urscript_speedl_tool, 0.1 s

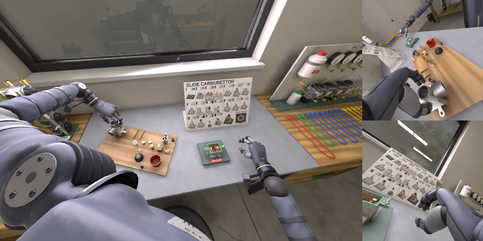R 318 559 325, -13 70 70, 8 -70 71, 23, tips 15 28 124, 23 65 125, 6 66 125, -10 41 66, -22 39 59. L -388 523 451, 0 100 0, -97 0 23, 52, tips 15 -13 124, 23 -80 126, 6 -80 125, -10 -40 67, -21 -39 60. Base. Head 32 48. Camera 631, 0 74 67, 100 0 0

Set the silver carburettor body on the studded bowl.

speedl(in_tool([0.000, 0.000, 0.000, 0.00, 0.00, 0.00]), a=5) # right
rq_move(194) # right
set_thumb([0.000, 0.000, 0.000]) # right
set_index([0.000, 0.000, 0.000]) # right
set_middle([0.000, 0.000, 0.000]) # right
set_ring([0.000, 0.000, 0.000]) # right
set_little([0.000, 0.000, 0.000]) # right
speedl(in_tool([0.000, 0.000, 0.000, 0.00, 0.00, 0.00]), a=5) # left
rq_move(121) # left
set_thumb([0.004, -0.029, -0.001]) # left
set_index([0.000, 0.023, 0.008]) # left
set_middle([0.000, 0.026, 0.000]) # left
set_ring([0.000, 0.000, 0.000]) # left
set_little([0.000, 0.000, 0.000]) # left
set_base([0.000, 0.000, 0.00])
set_head([0.00, 0.00])
